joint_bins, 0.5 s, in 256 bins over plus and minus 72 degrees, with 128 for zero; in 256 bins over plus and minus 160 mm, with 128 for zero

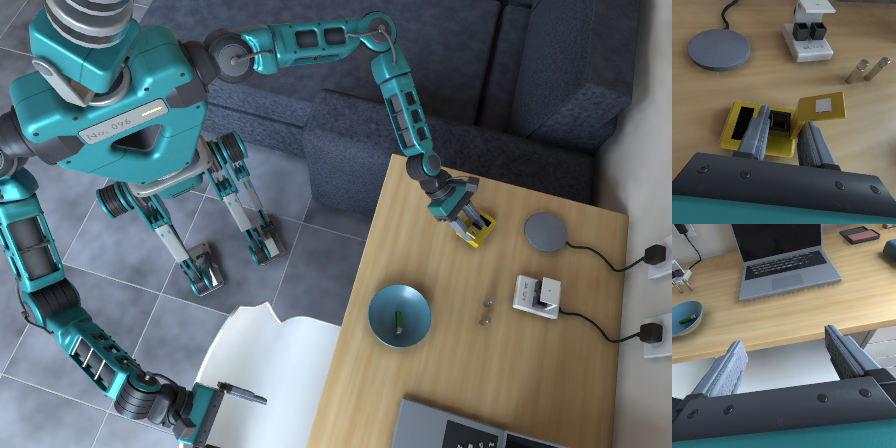R joints 45 16 -33 75 -124 46 -23, 664 -52 134, 64 62 -45, 69 -72 1, 94. L joints 35 80 -63 85 -164 25 82, 515 584 44, 76 32 -57, 38 -92 -1, 35. Torso joints 140. Camera 685 121 1047, -31 17 -93, 47 88 0

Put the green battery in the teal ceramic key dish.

128 128 128 128 128 128 128 255 128 128 128 128 128 128 128 152 128
